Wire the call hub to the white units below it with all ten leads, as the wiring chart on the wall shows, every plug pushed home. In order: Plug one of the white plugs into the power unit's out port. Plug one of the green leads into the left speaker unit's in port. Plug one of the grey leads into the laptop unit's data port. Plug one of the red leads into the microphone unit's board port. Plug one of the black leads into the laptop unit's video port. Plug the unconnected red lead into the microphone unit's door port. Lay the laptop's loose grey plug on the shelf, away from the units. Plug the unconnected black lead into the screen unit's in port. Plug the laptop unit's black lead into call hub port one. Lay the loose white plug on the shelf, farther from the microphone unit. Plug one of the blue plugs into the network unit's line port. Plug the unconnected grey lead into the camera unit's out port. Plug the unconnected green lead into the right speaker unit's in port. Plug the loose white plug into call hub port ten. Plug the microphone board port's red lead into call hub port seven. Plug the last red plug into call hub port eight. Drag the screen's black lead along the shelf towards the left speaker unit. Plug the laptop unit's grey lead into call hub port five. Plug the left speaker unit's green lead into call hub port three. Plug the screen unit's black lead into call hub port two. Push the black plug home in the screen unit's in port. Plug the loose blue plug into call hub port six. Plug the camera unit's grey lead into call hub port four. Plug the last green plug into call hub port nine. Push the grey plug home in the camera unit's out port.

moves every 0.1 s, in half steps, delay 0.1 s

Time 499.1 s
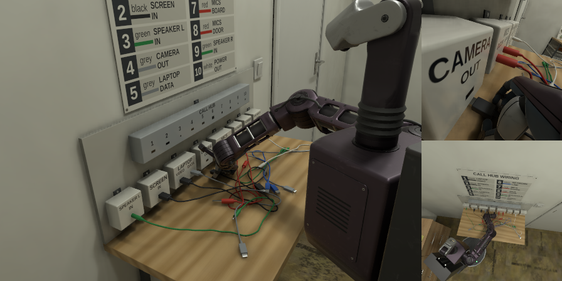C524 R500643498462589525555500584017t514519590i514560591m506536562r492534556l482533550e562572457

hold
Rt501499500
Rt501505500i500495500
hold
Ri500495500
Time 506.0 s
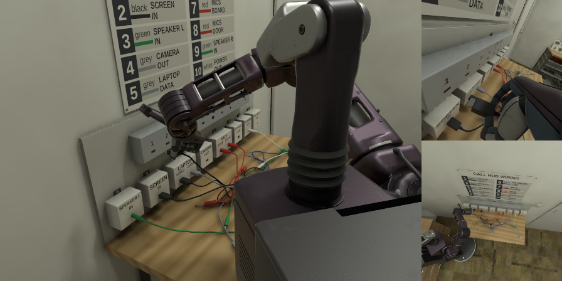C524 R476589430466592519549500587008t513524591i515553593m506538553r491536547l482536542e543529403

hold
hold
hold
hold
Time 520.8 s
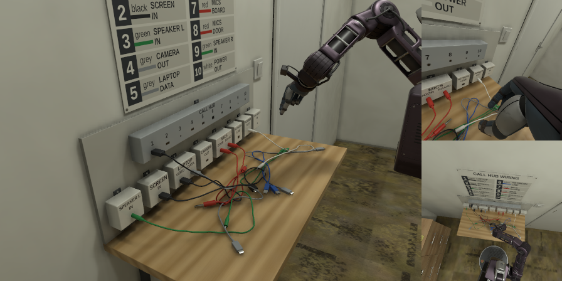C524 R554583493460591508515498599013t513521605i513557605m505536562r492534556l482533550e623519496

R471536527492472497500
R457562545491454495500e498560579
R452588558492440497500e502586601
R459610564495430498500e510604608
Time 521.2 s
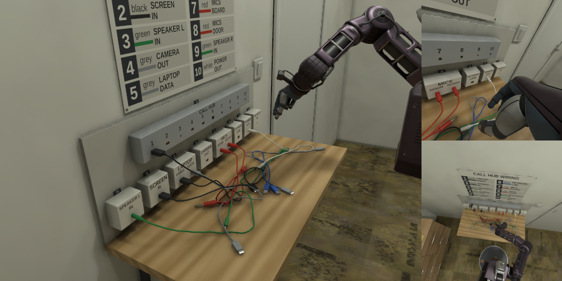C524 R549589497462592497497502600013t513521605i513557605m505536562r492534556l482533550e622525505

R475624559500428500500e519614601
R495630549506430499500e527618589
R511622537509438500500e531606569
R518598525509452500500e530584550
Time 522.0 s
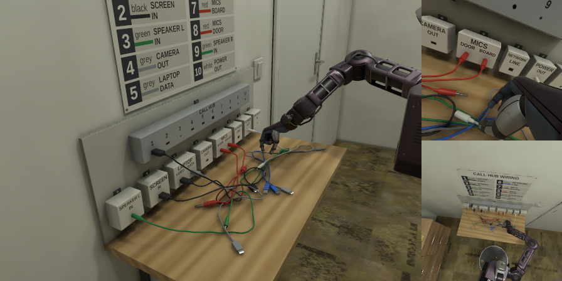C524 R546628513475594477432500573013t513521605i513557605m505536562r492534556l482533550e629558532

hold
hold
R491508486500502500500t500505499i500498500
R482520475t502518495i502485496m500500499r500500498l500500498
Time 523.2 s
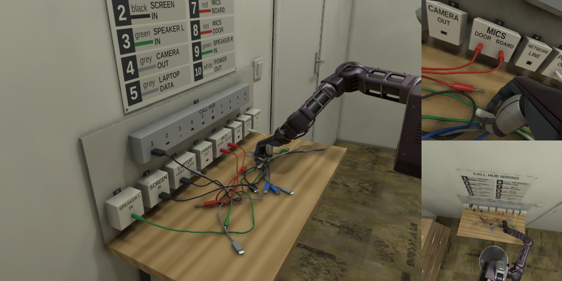C524 R540638506475594477434500575008t513525604i513554605m505537562r492534555l482533550e621567527

R501500497500502500500t500499500
R501500497
hold
hold
Rt500504500i500497500
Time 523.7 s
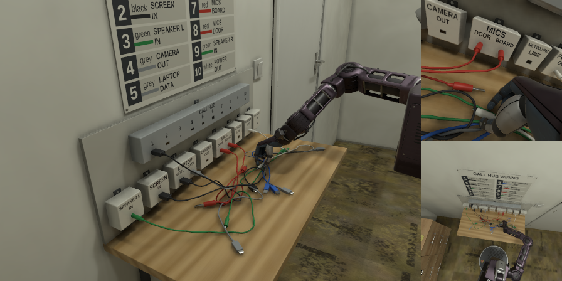C524 R540638506474594477434500575008t513525604i513554605m505537562r492534555l482533550e621568527

hold
Rt500504500
Rt499504500i500497500
Rt499504500i500497501
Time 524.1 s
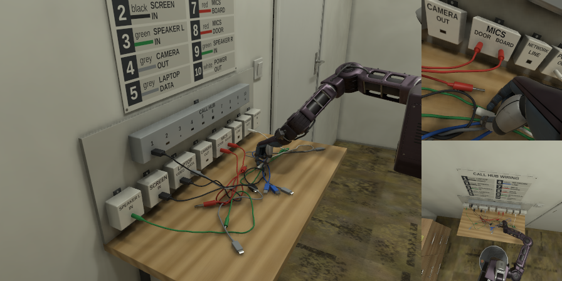C524 R540638506474594477434500575004t513528605i513552605m505537562r492534555l482533550e621568528

Rt499500500i500496500
Rt500509497i501492497m500500499l500500499
Rt502519493i503483493m500500497r500500498l500500498
Rt502526490i504478490l501500498
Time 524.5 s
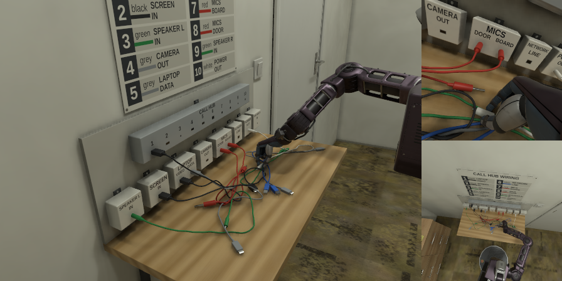C524 R540638506474594477434500575002t513529605i513550605m505537562r492534555l482533550e621568528

Rm500500497r500500497l501500498
Rm500500497l501500498
Rt503523490r500500498
R508496503502498499500m500500497r500500498l500500498
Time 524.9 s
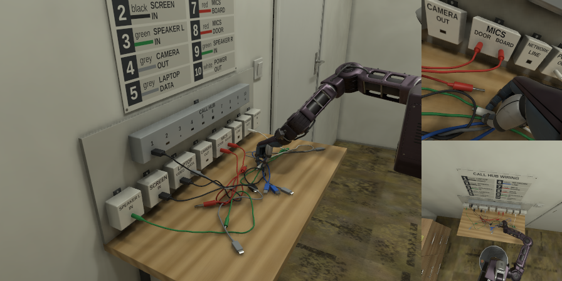C524 R540638506474594477434500575000t512531605i514550605m506537558r492534552l482533547e621568528

R523486511502494499500e530500521
R536476511502484499500t502519492i502482492m500500497r500500498l500500498e549496532
R546468504501472502500t502513495i501488495r500500498e558480534
R549466492500464500500t503510497i499491497m500500498r500500498l500501498e555466527
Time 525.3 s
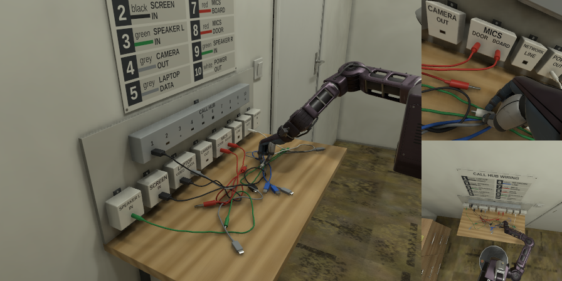C524 R544636508476594477431500572000t511532604i517548605m506537555r492533550l482533545e626568531

R552470484500460500500m500501498r500501498e552464522
R554480479500460500500t504506498i500494498m500501499
R556492473500462500500t503500502i499501502m500499509r500500507l500499507
R539498479499474498500i499500502
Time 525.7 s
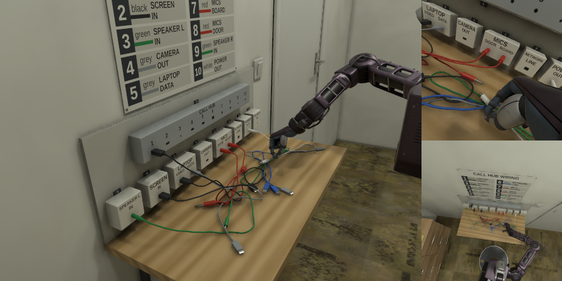C524 R555630506482594471414499551000t510537603i515543604m506538553r492534548l482534543e637561536

Rt503500501i500498500l500499505
R500500496t503510497i501489496m500501501r500500501l500500501
Rm500501498r500501498l500500498
Rt502502499i499500500m500500498r500500498
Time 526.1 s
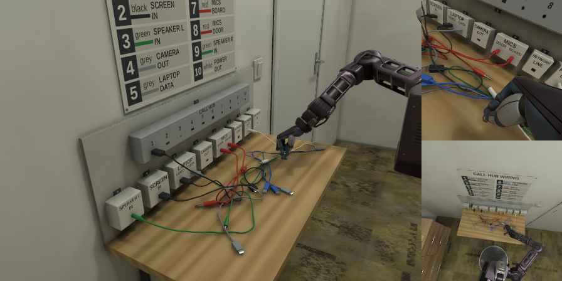C524 R560630503486594469409500541000t511535605i515543605m506536562r492534555l482533550e640560537

Ri500502500m500500499r500500499
Rt502502499m500500501r500500501l501500501
Rt502505498i501498499
Rt502504499i501500500
Ri500501500m500500501
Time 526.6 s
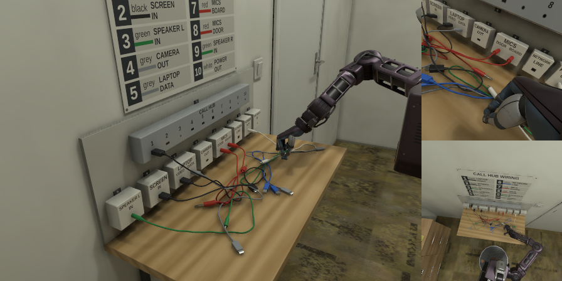C524 R560630503486594469409500541000t511533605i514541605m506537560r492534554l482533549e640560537

Rr500500501
Rt502503499
hold
hold
Rt501504499
hold
Ri500501500
hold
hold
hold
hold
hold
hold
hold
hold
hold
Ri500502500
hold
hold
hold
Ri500501500
hold
hold
hold
hold
hold
Rt501503499
hold
hold
hold
hold
Rr500500499
hold
hold
hold
hold
hold
hold
hold
hold
hold
hold
Rm500500499
Rt501504499
Rl500500499
hold
Rt502504499
hold
hold
Ri500500499
hold
hold
Rt501503499i500501500
Ri500502500
Rt501503499
hold
Ri500501500
hold
hold
hold
hold
hold
hold
hold
hold
hold
hold
Ri500502500
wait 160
Rt501503499
hold
hold
hold
hold
Ri501503500
Rt501494501i500513503
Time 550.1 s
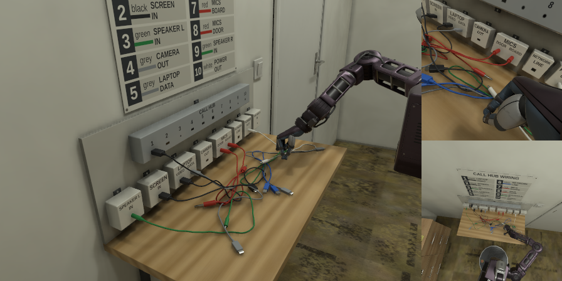C524 R560630503486594469409500541000t510533604i515541605m506537561r492534554l482533549e640560537

Rt500480502i499531503m500500501
Rt501466501i498538500r500500501l500500501
Rt501464498i498533497m500500502
Ri499521496l500500501
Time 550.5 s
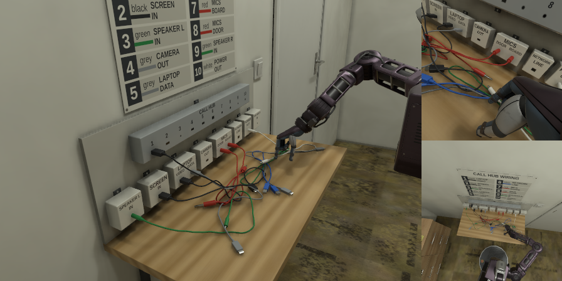C524 R560630503486594469409500541034t511508607i514573608m506537561r492534554l482533549e640560537

Rt501486497i499513496
hold
hold
hold
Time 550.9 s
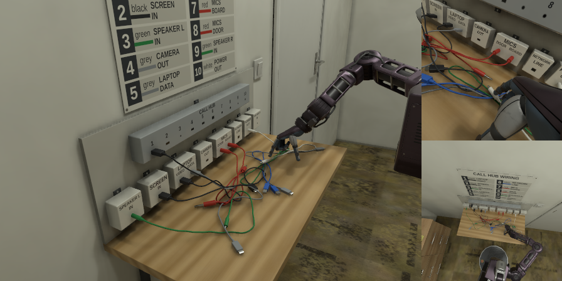C524 R560630503486594469409500541062t512489603i513589604m506537563r492534555l482533550e640560537

Rt500501500
Ri499499500
Rt500503501i499497501
R502494495t500509500i499489499
R507488492t500514495i500482489
R511482490t500515489i500485487
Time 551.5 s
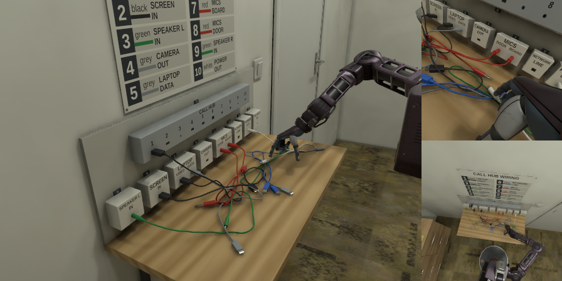C524 R560630503486594469409500541059t512491603i512587604m506537563r492534555l482533550e640560537

R513480490t500511488i501490490
R509484491t501511492i501490497
Rt501511496i501490499
Rt501509499i500495500
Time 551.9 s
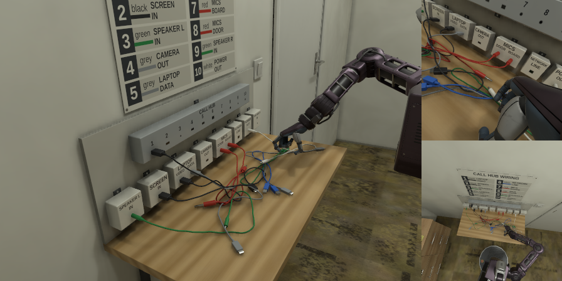C524 R562627502486594469409500541031t513509593i513567592m506537563r492534555l482533550e642557537

Rt500503499i500496500
R501500497i500498500
hold
Rt501503500
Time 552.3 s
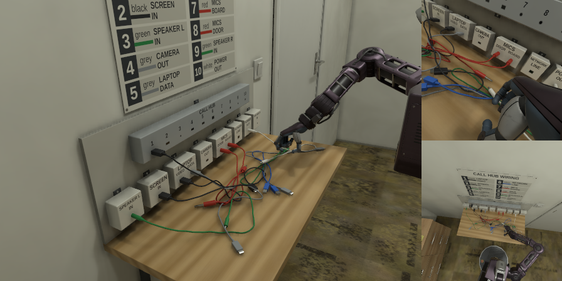C524 R562627501486594469409500541017t513518590i514558592m506537563r492534555l482533550e642557537

R497500499500502500500t500501500i500498499
R483504510502516499500t501505499i501494498m500500498r500500499l500500499
R460508528501538497500t500501500i500499500m499500500r500500501l500500501
R441510544501558497500t500501501i499502501l500500501e452534487
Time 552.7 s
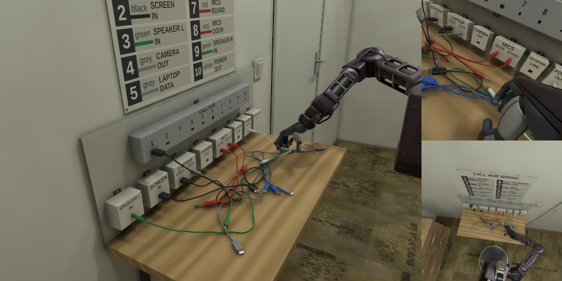C524 R561627502485594470411500545014t514520590i515556591m506537562r492534555l482533550e642558537

R437510550500568500500t500500501i499503501m500500501e448542485
R453506540500562504500e458540487
R474502524500540504500e476526491
R491500509501518502500
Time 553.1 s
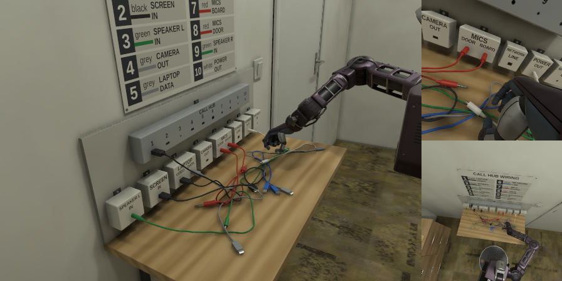C524 R551629511476594477433501574013t514521591i514557592m505537562r492534556l482533550e632565534

R498500501
hold
hold
R490510489
R482520480
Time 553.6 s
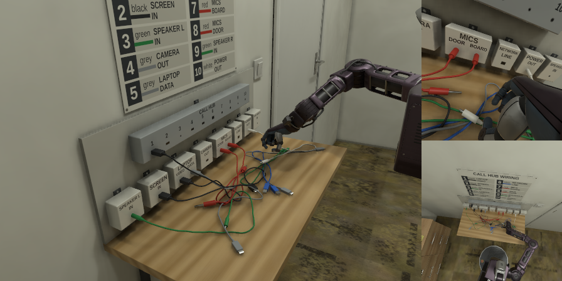C524 R549629513472594480442500582013t514521591i514557592m505537563r492534556l482533550e631566534

R475530474
R474532477503500501500
R481530483
R488528488
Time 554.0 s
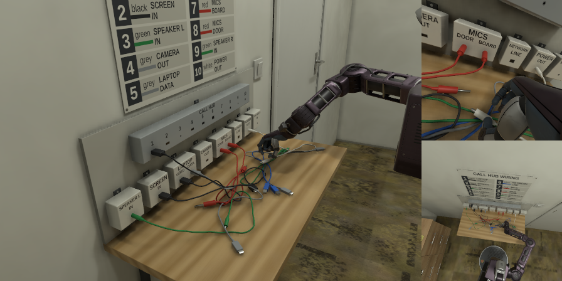C524 R544634510472594480442500582013t514521591i514557592m505537563r492534556l482533550e625570531

R494522492
R497520495
hold
hold
